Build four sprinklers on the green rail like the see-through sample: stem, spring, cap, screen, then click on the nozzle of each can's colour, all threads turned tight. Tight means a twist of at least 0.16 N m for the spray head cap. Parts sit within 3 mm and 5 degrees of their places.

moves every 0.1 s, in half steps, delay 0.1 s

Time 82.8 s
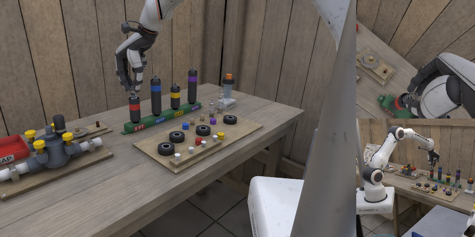C524 R461570466503600499426503567016t521546676i534583678m509585677r486561579l469559572e546472370

R501512498
hold
hold
hold
Rt501508498i499496499m500497499
R501500498t500503500i500499500m500499500
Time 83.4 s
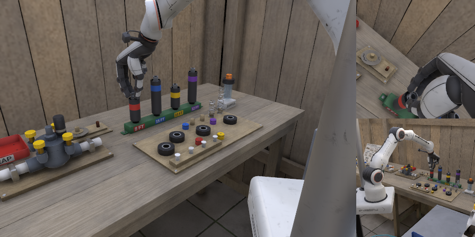C524 R461573466503600499426503567016t521546676i534583678m509585677r486561579l469559572e546472370

Rt500499500i500501500m500501500
Rt500499500i500501500m500501500
Rt500498500i500502500m500502500
R504494499t500498500i500502500m500502500
R504478499t500495500i500507500m500506500r500499502l500499502
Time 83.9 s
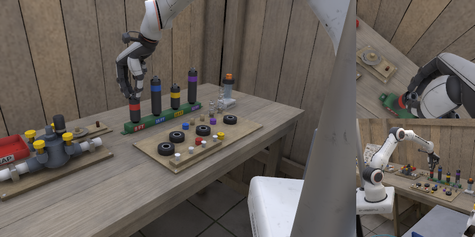C524 R461573466503600499426503567020t521544677i534585678m509587678r486561579l469559572e546472371

R506458499t500494500i500510500m500507500r500500505
R519436504r500498505l501498507
R538426512500498500500m500503500r500496506l501498505
R563434522500496500500t500499500i499501500r500497506l502497505
R583450528500494500500r500498505l501498504
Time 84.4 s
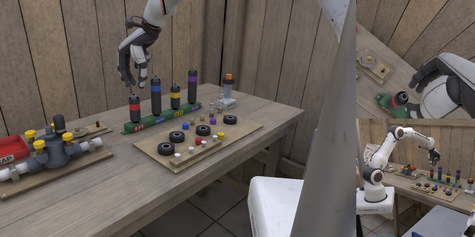C524 R467559468503600500426502567036t521538677i534595678m509595678r486557587l469556579e552468368

R595468529498492500500r500500503
R598482530499490502500r500500503l500500502
R598494532500490502500l500501502
R598504532500492500500r500501502
R598510532500492500500r500501502l501501502
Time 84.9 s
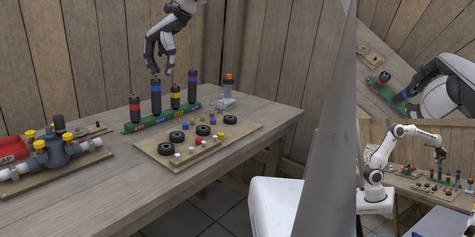C524 R489554476502600501421501561037t521537677i533595678m509596678r486556592l470555583e561465369

R598514530500492500500
R595522529498492500500
R593528529498492500500
R591534530500492500500
R589538528500494502500
